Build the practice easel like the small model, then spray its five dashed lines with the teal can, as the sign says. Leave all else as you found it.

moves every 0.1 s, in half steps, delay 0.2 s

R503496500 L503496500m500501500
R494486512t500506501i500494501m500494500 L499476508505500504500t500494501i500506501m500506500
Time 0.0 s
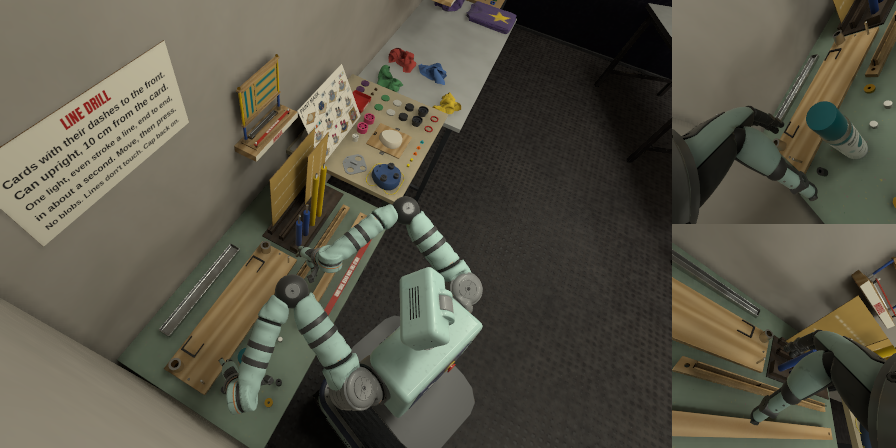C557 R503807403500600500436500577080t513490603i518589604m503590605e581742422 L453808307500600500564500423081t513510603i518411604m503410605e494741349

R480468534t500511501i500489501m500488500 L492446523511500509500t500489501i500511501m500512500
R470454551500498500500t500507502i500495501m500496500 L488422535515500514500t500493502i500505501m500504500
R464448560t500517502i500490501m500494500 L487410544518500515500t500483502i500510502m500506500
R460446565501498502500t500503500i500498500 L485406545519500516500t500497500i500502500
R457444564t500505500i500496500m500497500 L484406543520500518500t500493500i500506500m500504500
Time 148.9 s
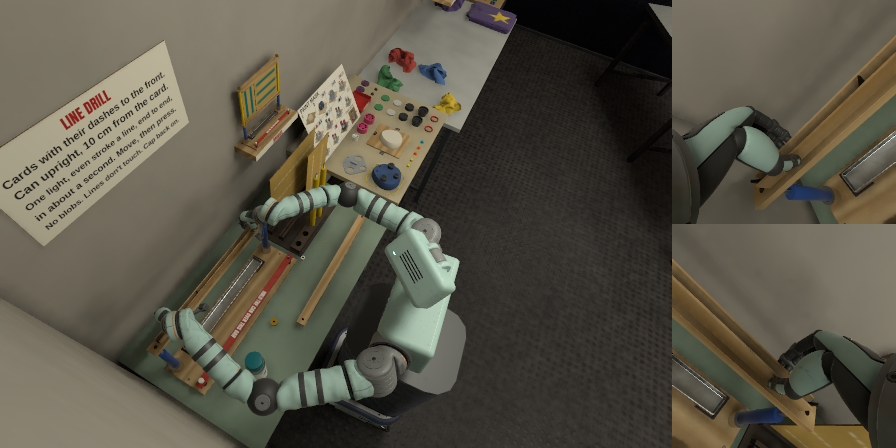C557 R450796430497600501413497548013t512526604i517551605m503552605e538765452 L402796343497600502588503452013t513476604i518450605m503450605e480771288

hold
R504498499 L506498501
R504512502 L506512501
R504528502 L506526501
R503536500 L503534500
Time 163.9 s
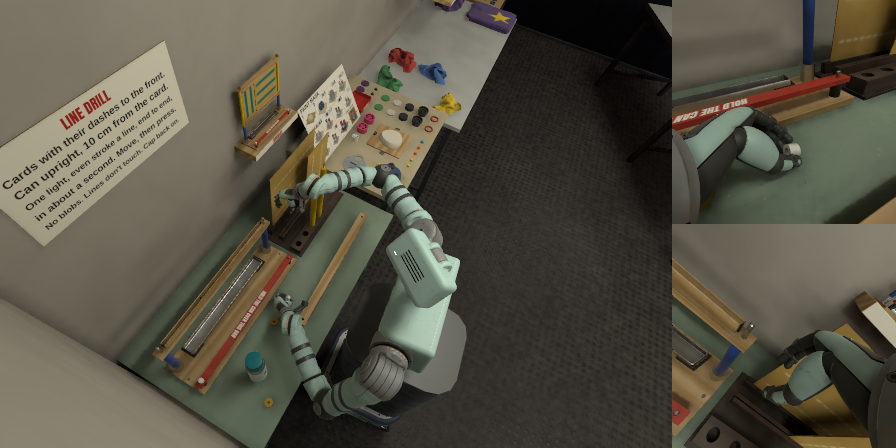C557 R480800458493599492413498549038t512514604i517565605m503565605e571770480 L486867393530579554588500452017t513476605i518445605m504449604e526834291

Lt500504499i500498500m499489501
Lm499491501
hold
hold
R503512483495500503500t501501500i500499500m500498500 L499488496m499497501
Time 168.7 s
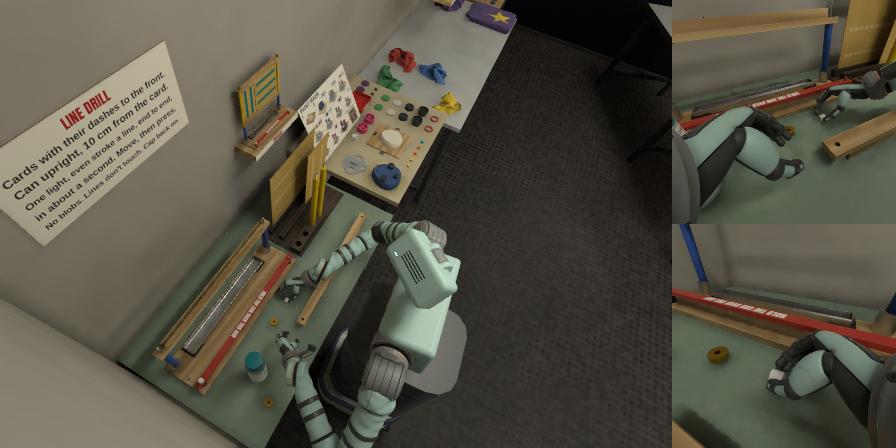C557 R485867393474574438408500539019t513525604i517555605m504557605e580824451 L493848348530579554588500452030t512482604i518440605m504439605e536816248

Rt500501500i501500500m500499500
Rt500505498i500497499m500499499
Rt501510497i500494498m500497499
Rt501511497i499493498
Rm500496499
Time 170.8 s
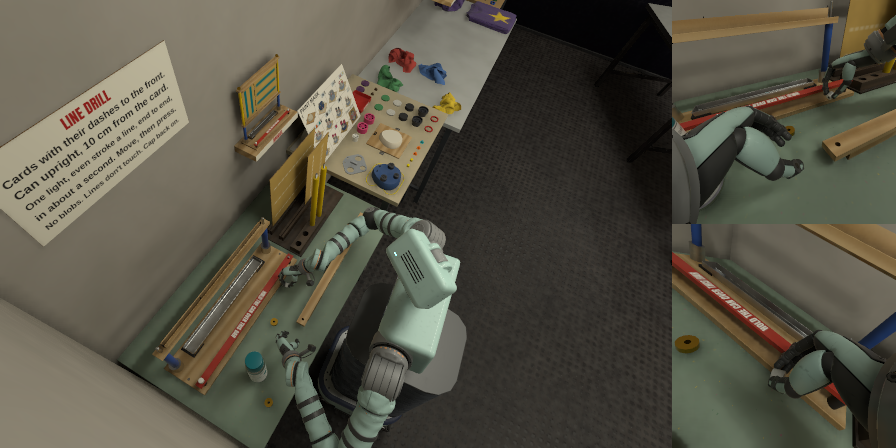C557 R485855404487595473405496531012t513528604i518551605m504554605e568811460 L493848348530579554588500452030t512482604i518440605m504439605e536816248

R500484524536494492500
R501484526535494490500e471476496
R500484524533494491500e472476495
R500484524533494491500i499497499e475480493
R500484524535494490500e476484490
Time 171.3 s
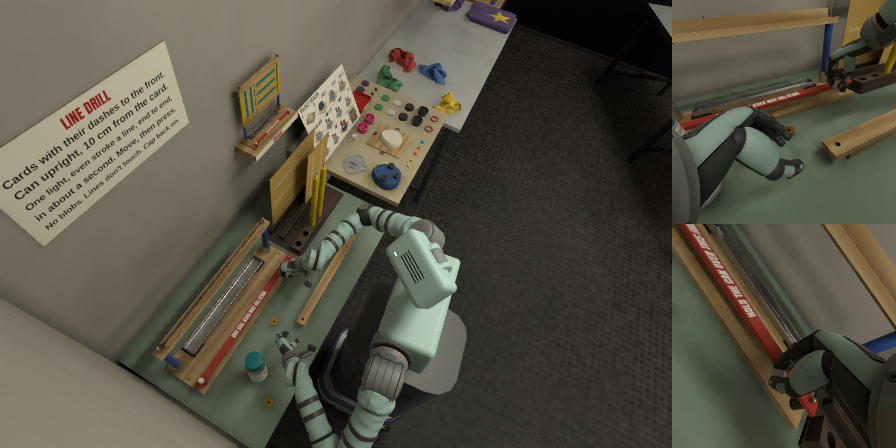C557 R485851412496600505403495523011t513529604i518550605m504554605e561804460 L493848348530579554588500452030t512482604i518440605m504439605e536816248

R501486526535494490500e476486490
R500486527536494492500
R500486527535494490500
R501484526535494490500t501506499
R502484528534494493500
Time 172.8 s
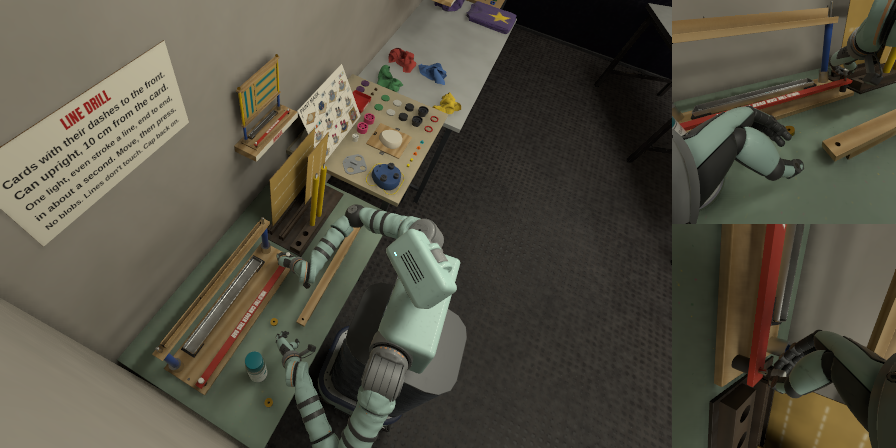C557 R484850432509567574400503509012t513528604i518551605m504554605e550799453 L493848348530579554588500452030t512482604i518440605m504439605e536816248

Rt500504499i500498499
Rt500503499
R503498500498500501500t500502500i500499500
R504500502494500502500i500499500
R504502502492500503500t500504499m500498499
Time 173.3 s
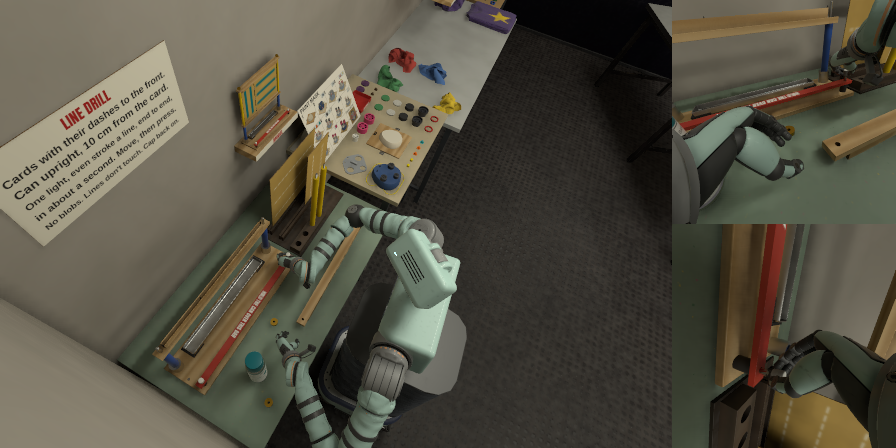C557 R484850432509567574400503509012t513528604i518550605m504554605e550799453 L493848348530579554588500452030t512482604i518440605m504439605e536816248

R503504500t500503499
R501506502
R501508502t500501500m500499500
R503506500i500499500
R503506500
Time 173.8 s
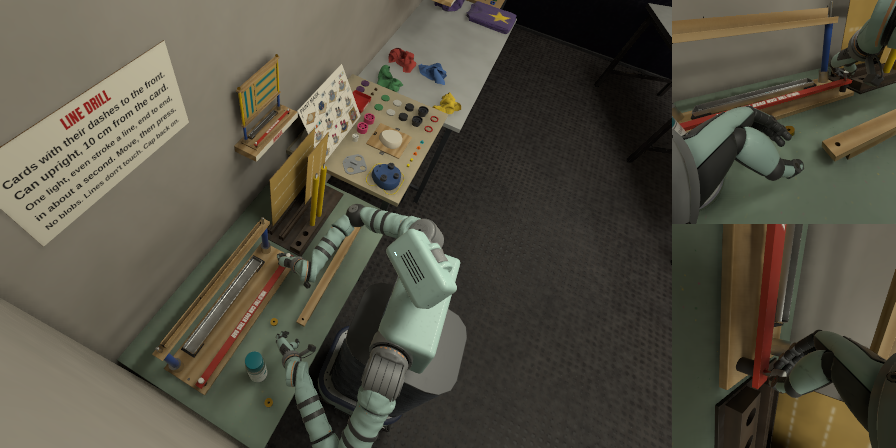C557 R484852432508570571400502509012t513528604i518551605m504554605e551799454 L493848348530579554588500452030t512482604i518440605m504439605e536816248

R503504500
R503502500
Rt500501500i500500499
hold
hold
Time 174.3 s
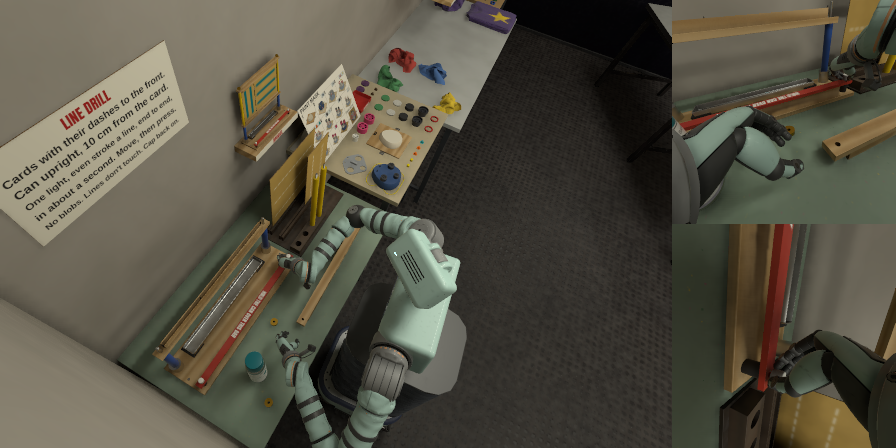C557 R484854432508570571400502509012t513527605i518550605m504554605e551800453 L493848348530579554588500452030t512482604i518440605m504439605e536816248

hold
Ri500500501
hold
R503498500
hold
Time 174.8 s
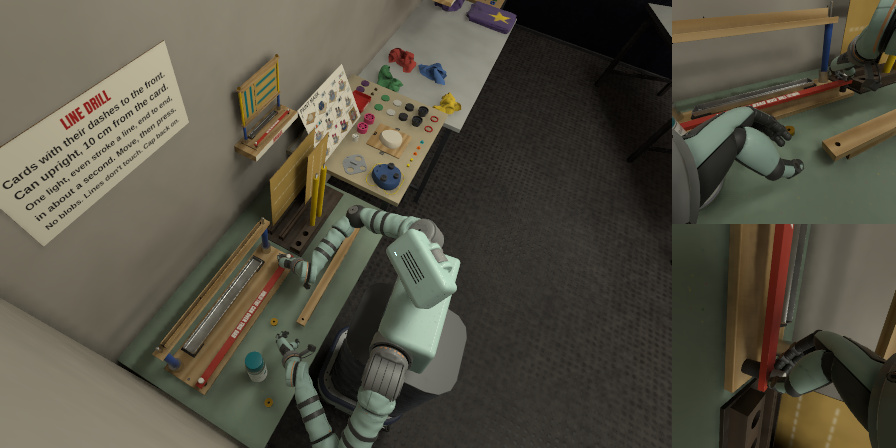C557 R484854432508570571400502509012t513527605i518551605m504554605e551800453 L493848348530579554588500452030t512482604i518440605m504439605e536816248

hold
Rt500501500
Rt500501500m500499500
Rt500499500i500501500m500501500
Rt500498500i500502500m500502500
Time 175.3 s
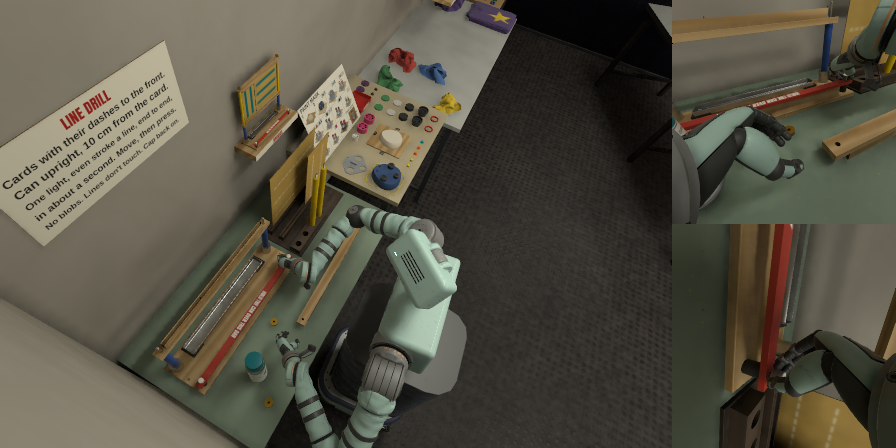C557 R485854432507570571400502509012t513527605i518550605m504554605e551800453 L493848348530579554588500452030t512482604i518440605m504439605e536816248

Rt500497500i500503500m500503500
Rt500496500i500504500m500504500
Rt500492500i500511500m500507500
Rt500494499i500512500m500505500
Ri501512500m500502500
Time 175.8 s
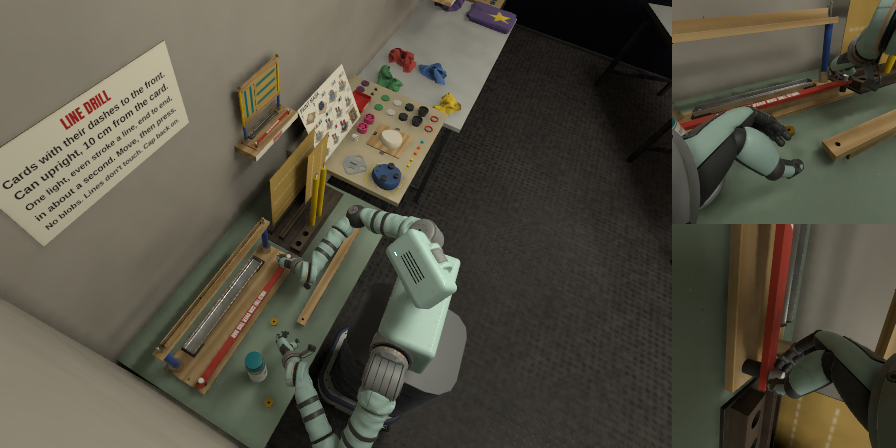C557 R485854432508570571400502509018t513523605i517552605m504557605e551800453 L493848348530579554588500452030t512482604i518440605m504439605e536816248

Ri501507500
Ri500499500
hold
R503486498i500496500
R501468492
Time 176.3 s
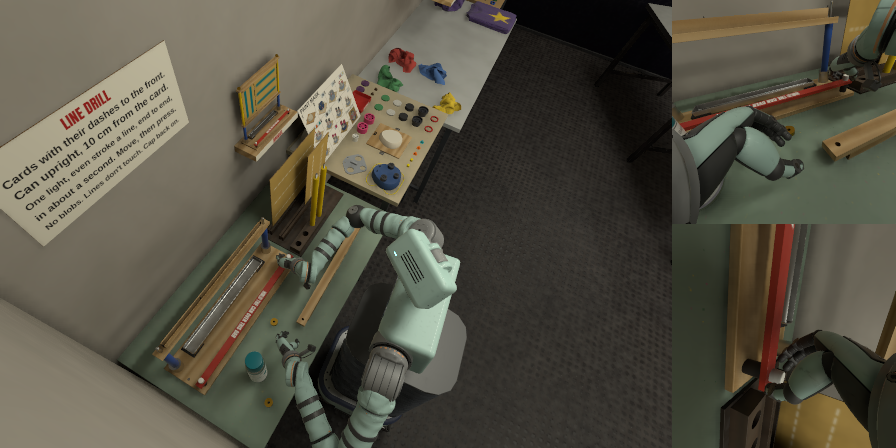C557 R485854432508570571400502509031t512518604i518563605m504560605e551800453 L493848348530579554588500452030t512482604i518440605m504439605e536816248

R501460492493500500500t500504500i500496500m500495500
R502464496480500502500i500496500
R502474503473502504500m500495500e511478529
R503484508469504505500t500503500i500496500m500495500e515478531
R502488510466504504500t500503500i500496500m500495500
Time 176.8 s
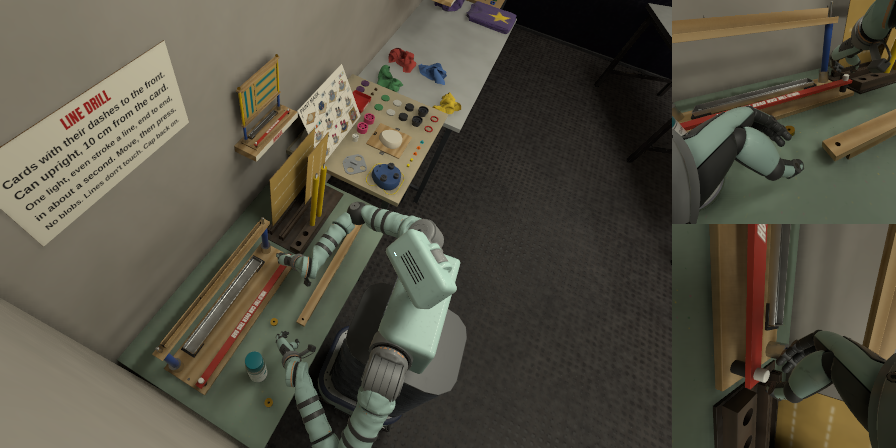C557 R485847430507577564400502509023t513521604i518558605m504556605e552798456 L493848348530579554588500452030t512482604i518440605m504439605e536816248

R502490510466502504500t500503500i500496500m500495500
R503490508467502506500t500503500i500496500m500495500
R504492509467504506500t500503500i500496500m500495500
R504492509466502504500t500503500i500496500m500495500
R502492510466502504500t500504500i500496500m500495500
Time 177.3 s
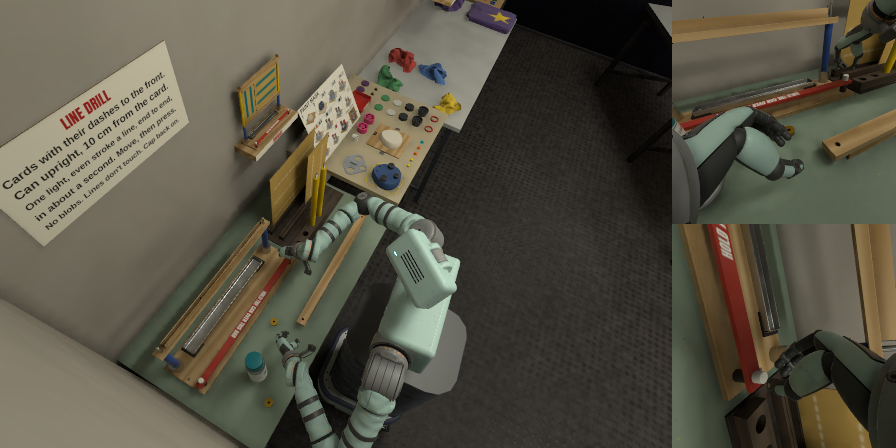C557 R485845432505593537401501511013t513525604i518552605m504549605e558794464 L493848348530579554588500452030t512482604i518440605m504439605e536816248

R502492510467502506500t500504500i500496500m500495500
R502494510467504506500t500504500i500496500m500496500
R504502509472502505500t500504500i500495500
R505516507481502504500t500504500i500495500
R502522503488502501500t500504500i500496500
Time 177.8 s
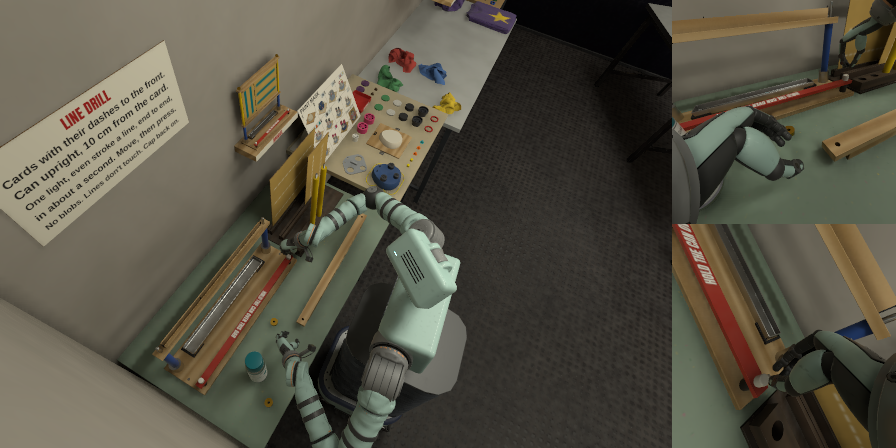C557 R485844433501600506401500514002t513530604i518547605m504543606e567792471 L493848348530579554588500452030t512482604i518440605m504439605e536816248

R501520502t500504500i500497500
R502514499t500504500
R502512499t500503499i500497499m500499499
R503512500t501508497i499493497m500497498
R503514500i499493497m500496499
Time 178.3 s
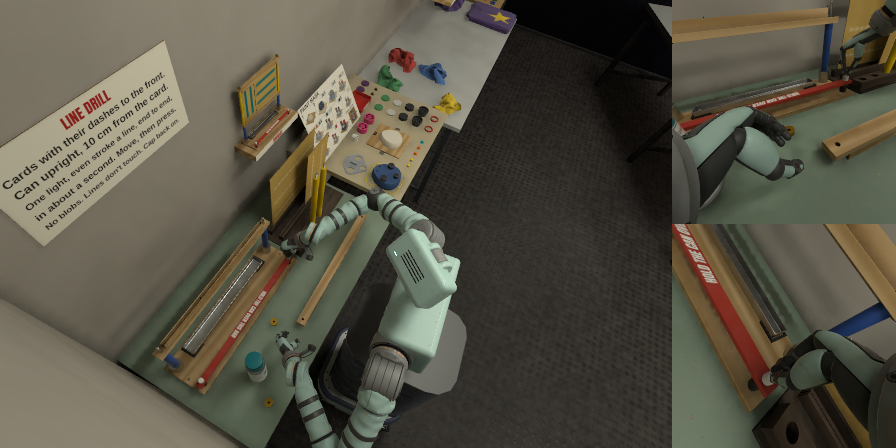C557 R485850434501600499401501515000t513534605i518543606m504542605e570795472 L493848348530579554588500452030t512482604i518440605m504439605e536816248

R503520500t501507498
R504526502i499494498
R504532502
R505536504
R505538504
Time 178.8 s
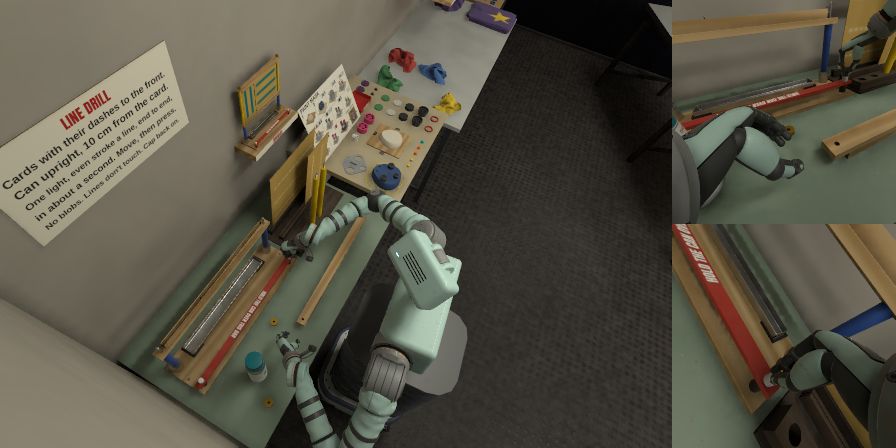C557 R484850434499600499401499515000t512533605i518542605m504539604e570796471 L493848348530579554588500452030t512482604i518440605m504439605e536816248

hold
hold
hold
R503516505
R503494505m500499500e500488507
R502480503t501502499i500498499m500503501
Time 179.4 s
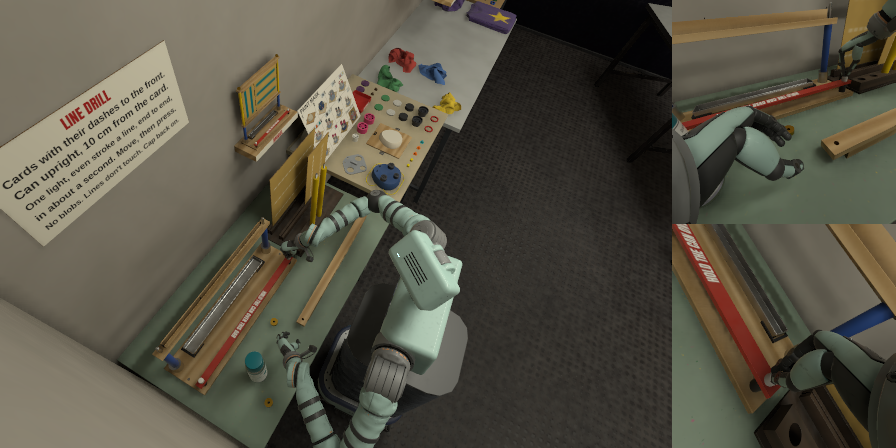C557 R485850433500600500401500514000t512534604i518543606m504539604e570796471 L494848348530579554588500452030t512482604i518440605m504439605e536816248

R504466502t500494500i500507501m500508500
R510450500498502504500t500489500i500513500m499518502
R514444502493506507500t500489500m500513500
R519454506485512513500i500509499m500510500
R524468510480516517500
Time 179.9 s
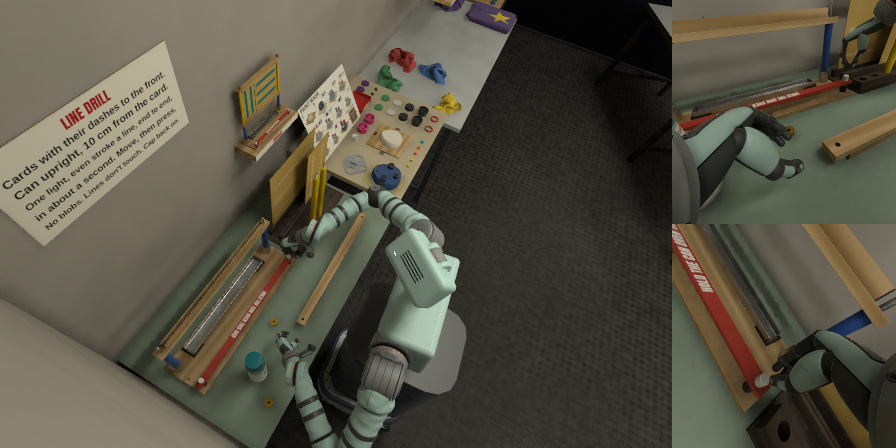C557 R485843434499600498401499516008t512529604i518549606m503550606e570792473 L493848348530579554588500452030t512482604i518440605m504439605e536816248

R527476510475516517500i500502500
R527480510475518517500
R527482508477518519500
R527482508477518519500
R527482508477518519500
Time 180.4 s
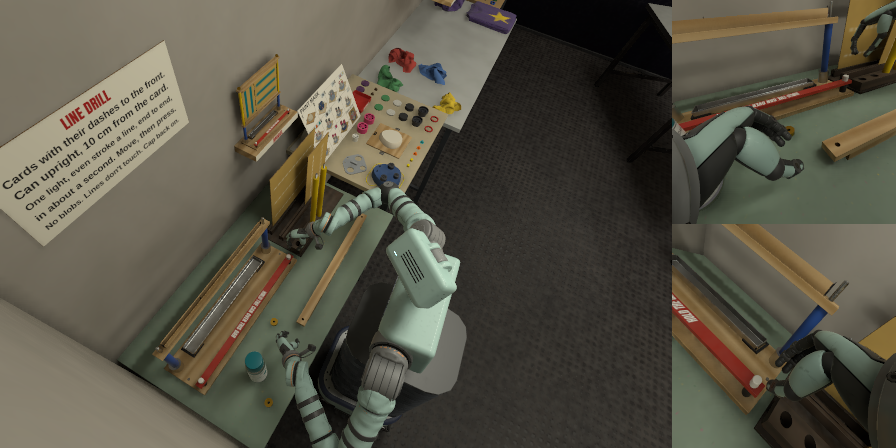C557 R491835436481596479406489532020t513523604i518556605m503556605e583792478 L493848348530579554588500452030t512482604i518440605m504439605e536816248

R526482509475518520500
R526484509475518520500
R526484506477518519500
R526484506477518519500e550522492
R525484507477518519500e550524487
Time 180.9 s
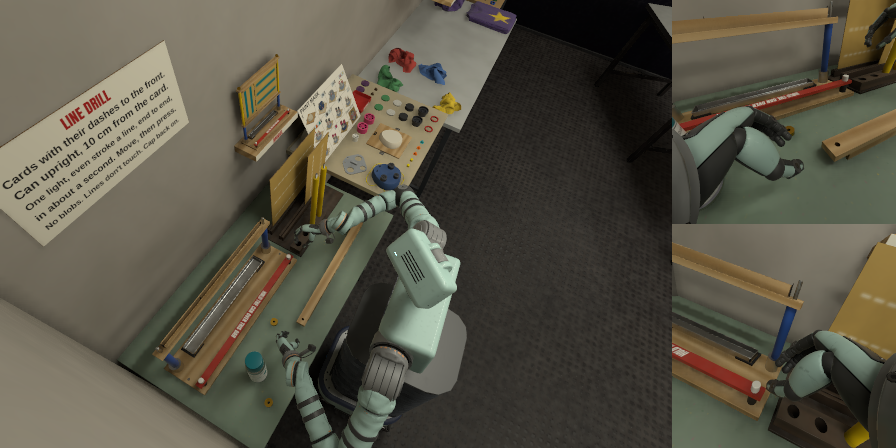C557 R497830438460584463416482551020t513523604i518556605m503556605e598797479 L493848348530579554588500452030t512482604i518440605m504439605e536816248

R525484507477518519500e552530481
R526482506477518519500e552534473
R528484505477520519500e551540469
R528484505477520519500
R526482506477518519500
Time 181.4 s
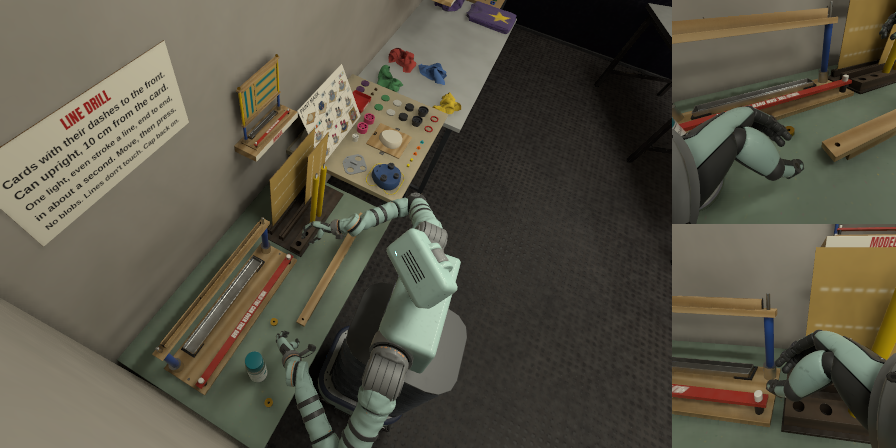C557 R504825440439565455430482569020t513523604i518556605m503556605e613804475 L493848348530579554588500452030t512482604i518440605m504439605e536816248

R523484506478516518500
R514490502486510512500
hold
R502498499
hold
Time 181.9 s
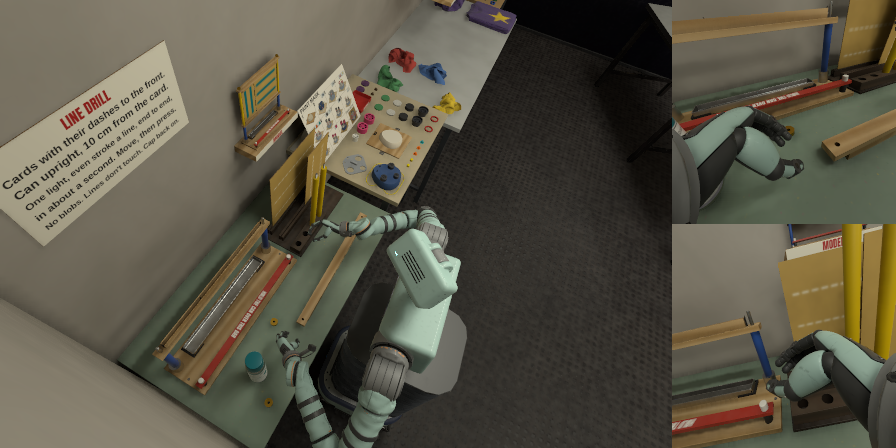C557 R508821441425548454442487580020t513523604i518556605m503556605e624813466 L493848348530579554588500452030t512482604i518440605m504439605e536816248

hold
hold
R502496499
R502496499
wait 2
B499497499
B497487497
B495473493
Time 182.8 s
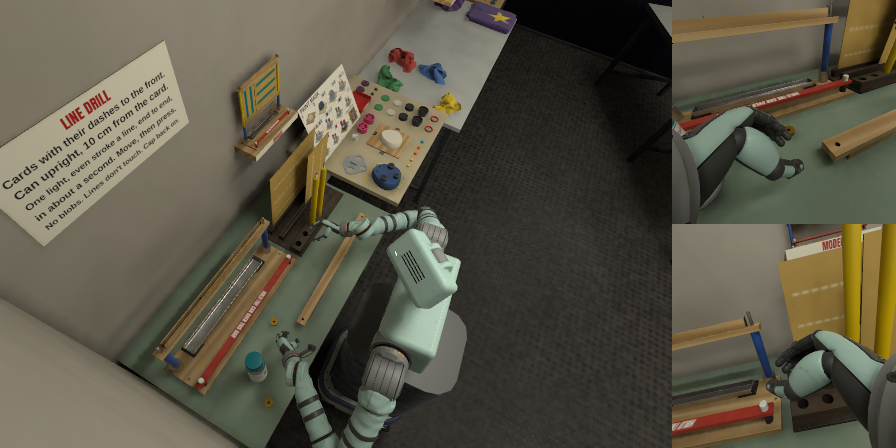C557 R508821441425548454442486580020t513523604i518556605m503556605e624814465 L493849348530579554588500452030t512482604i518440605m504439605e536816248

B492461490
B490451487
B489444485
B488442485
B488444486
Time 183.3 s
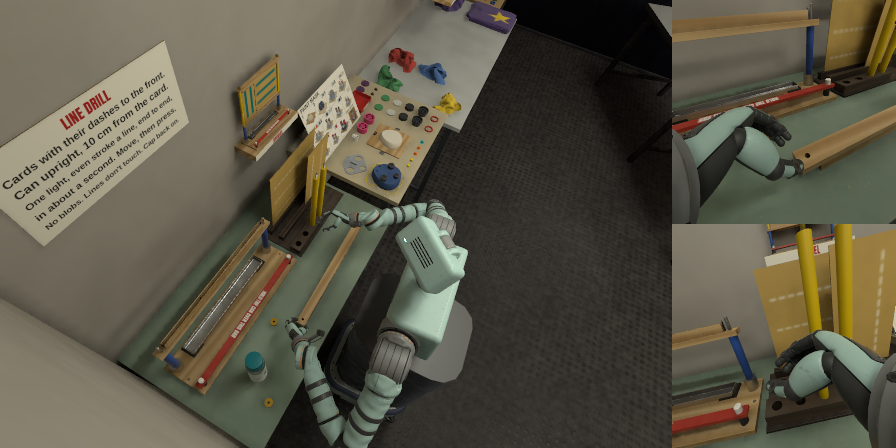C557 R521821457424548456444486582020t513523604i518556605m503556605e638813478 L503848365532578553586500449030t512482604i518440605m504439605e542816264

B489450487
B491458489
R497496492 B494469492
B497483495
hold
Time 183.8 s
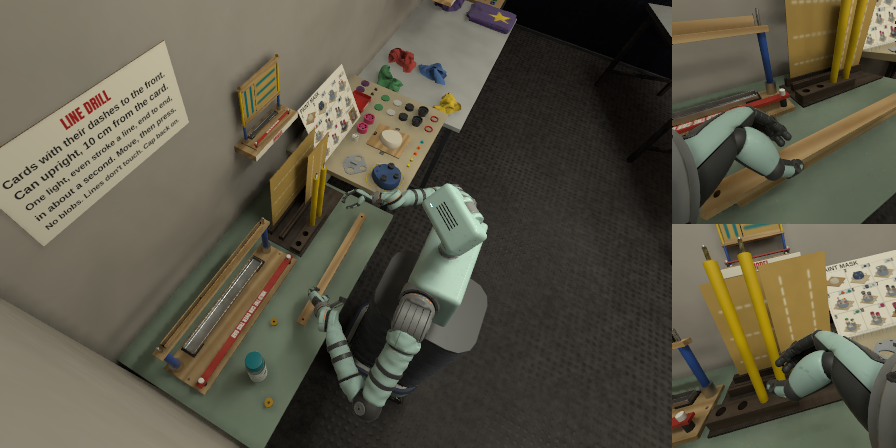C557 R545821485422548460449487585020t513523604i518556605m503556605e661814499 L522848394534579551583500445030t512482604i518440605m504439605e555816290

hold
hold
hold
hold
hold
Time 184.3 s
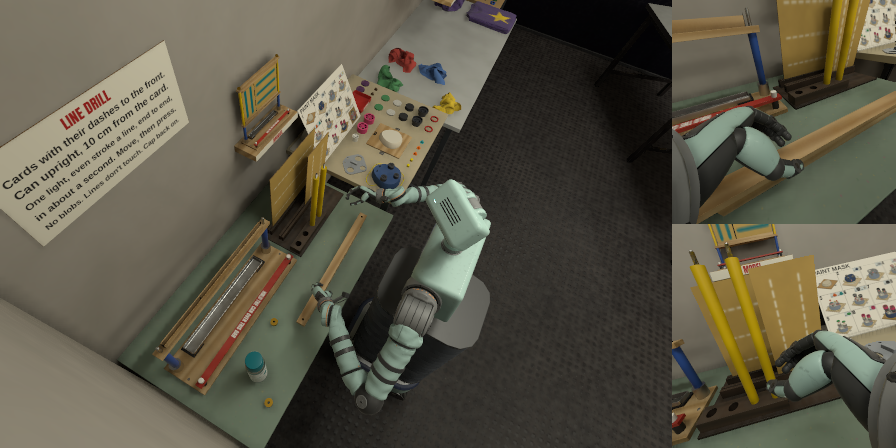C557 R547821488422548461449486585020t513523604i518556605m503556605e665814502 L523849397535578551583500444030t512482604i518440605m504439605e557816293

hold
hold
hold
hold
R491492509495506506500t500495500i500505500m500505500
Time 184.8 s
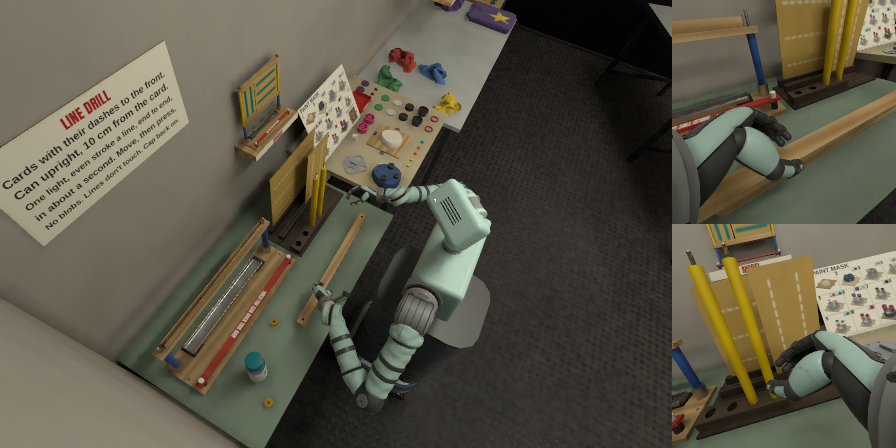C557 R548821488421548461449486585020t513523604i518556605m503556605e665814502 L524848397535579551583500444030t512482604i518440605m504439605e557816294

R482488520486510512500t500491500i500509500m500509500
R476486524484514516500t500491500
R473484524483516517500
R471484525483516517500
R468484525484516519500
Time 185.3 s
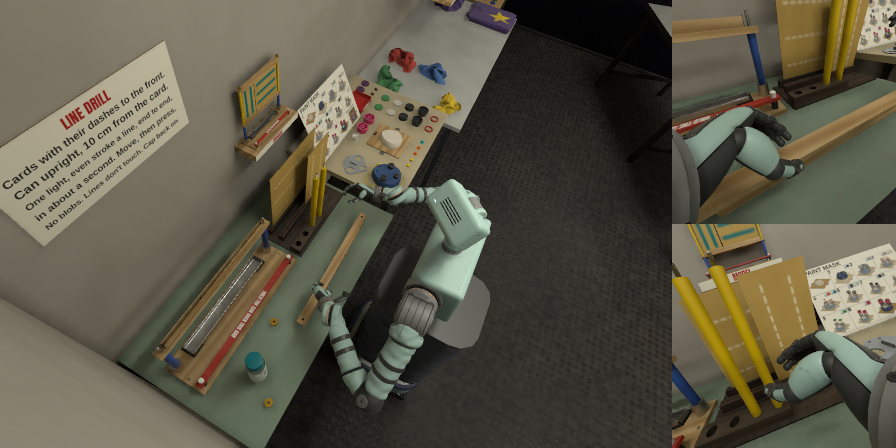C557 R543819492416539463456490589034t512516604i518563605m503563605e662819498 L524848397535579551583500444030t512482604i518440605m504439605e557816294

R461488520483514517500e454536466
R454490515486514515500e445532467
R456496504491510509500
R464500494
R481500494
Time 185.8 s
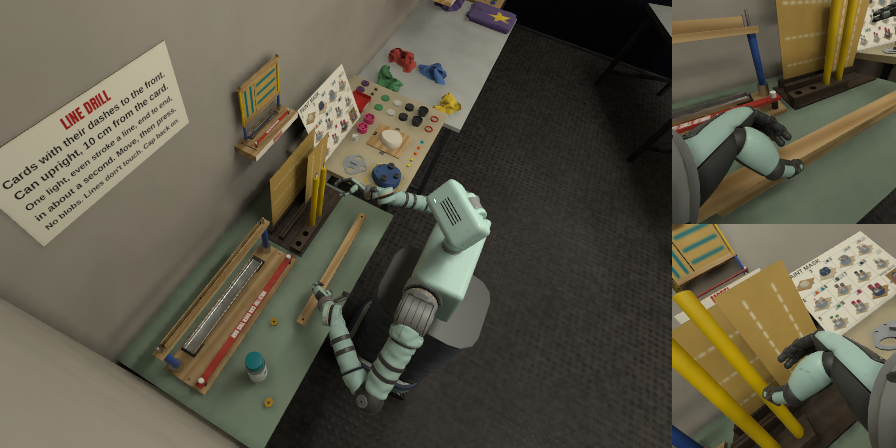C557 R532816498406519470470499595039t512514604i518565605m503565605e651829489 L524848397535579551583500444030t512482604i518440605m504439605e557816294

R496498498501500502500
hold
hold
hold
hold
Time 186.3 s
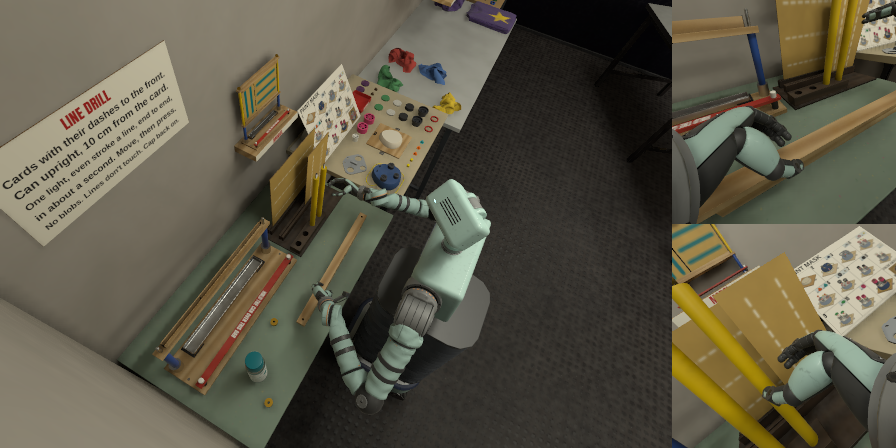C557 R527816498406517472471500596039t512514604i518565605m503565605e646831486 L524848397535579551583500444030t512482604i518440605m504439605e557816294

hold
R503498500
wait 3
R488500496
R473502492498500501500
R467502491
R469502490
